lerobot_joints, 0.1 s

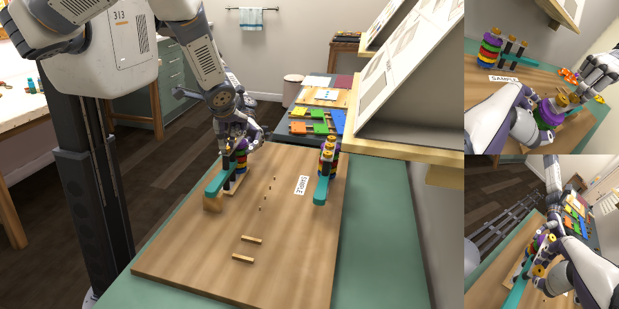R joints 115 13 -143 118 -36 2 128, 372 14 160, -1 0 -100, -6 100 0, 18, tips 14 29 124, 24 62 125, 6 63 125, -10 42 58, -22 41 53. L joints 3 60 -46 108 148 -23 -34, 373 122 103, -23 -91 -35, -97 24 0, 32, tips 16 -14 124, 16 -77 126, 6 -45 63, -10 -43 56, -22 -42 51. Torso joints 799. Base. Camera 687 -747 567, -32 83 -46, 93 36 -1
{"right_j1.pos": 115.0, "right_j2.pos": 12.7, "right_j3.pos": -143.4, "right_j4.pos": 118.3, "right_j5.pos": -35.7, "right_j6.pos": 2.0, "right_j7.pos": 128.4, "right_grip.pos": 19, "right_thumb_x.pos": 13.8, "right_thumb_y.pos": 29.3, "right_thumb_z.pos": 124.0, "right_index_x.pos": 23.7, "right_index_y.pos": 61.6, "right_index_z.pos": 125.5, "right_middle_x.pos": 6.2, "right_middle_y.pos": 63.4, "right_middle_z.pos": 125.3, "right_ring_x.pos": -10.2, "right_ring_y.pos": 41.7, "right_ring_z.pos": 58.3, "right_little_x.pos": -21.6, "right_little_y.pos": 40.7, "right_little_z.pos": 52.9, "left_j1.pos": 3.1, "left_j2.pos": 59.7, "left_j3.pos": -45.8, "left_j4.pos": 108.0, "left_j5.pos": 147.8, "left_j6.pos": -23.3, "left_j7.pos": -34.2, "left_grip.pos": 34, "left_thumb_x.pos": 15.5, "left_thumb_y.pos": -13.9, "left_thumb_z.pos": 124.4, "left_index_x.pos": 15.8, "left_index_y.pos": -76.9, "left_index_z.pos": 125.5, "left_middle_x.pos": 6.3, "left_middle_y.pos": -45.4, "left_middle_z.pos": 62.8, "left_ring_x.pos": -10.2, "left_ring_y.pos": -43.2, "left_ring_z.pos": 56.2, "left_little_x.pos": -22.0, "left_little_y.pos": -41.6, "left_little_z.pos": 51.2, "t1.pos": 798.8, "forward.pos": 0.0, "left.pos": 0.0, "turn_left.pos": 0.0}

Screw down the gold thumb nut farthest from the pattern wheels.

{"right_j1.pos": 117.7, "right_j2.pos": 9.8, "right_j3.pos": -146.4, "right_j4.pos": 121.6, "right_j5.pos": -20.9, "right_j6.pos": -6.9, "right_j7.pos": 122.0, "right_grip.pos": 4, "right_thumb_x.pos": 15.8, "right_thumb_y.pos": 34.3, "right_thumb_z.pos": 123.0, "right_index_x.pos": 22.9, "right_index_y.pos": 57.8, "right_index_z.pos": 124.5, "right_middle_x.pos": 6.2, "right_middle_y.pos": 61.4, "right_middle_z.pos": 124.3, "right_ring_x.pos": -10.5, "right_ring_y.pos": 41.9, "right_ring_z.pos": 58.5, "right_little_x.pos": -20.9, "right_little_y.pos": 40.4, "right_little_z.pos": 53.7, "left_j1.pos": 3.2, "left_j2.pos": 59.6, "left_j3.pos": -45.9, "left_j4.pos": 108.0, "left_j5.pos": 147.7, "left_j6.pos": -23.2, "left_j7.pos": -34.1, "left_grip.pos": 18, "left_thumb_x.pos": 14.8, "left_thumb_y.pos": -28.0, "left_thumb_z.pos": 122.5, "left_index_x.pos": 16.9, "left_index_y.pos": -61.8, "left_index_z.pos": 123.2, "left_middle_x.pos": 6.3, "left_middle_y.pos": -45.4, "left_middle_z.pos": 62.7, "left_ring_x.pos": -10.3, "left_ring_y.pos": -43.4, "left_ring_z.pos": 55.9, "left_little_x.pos": -21.4, "left_little_y.pos": -41.8, "left_little_z.pos": 52.0, "t1.pos": 799.0, "forward.pos": 0.0, "left.pos": 0.1, "turn_left.pos": 0.0}
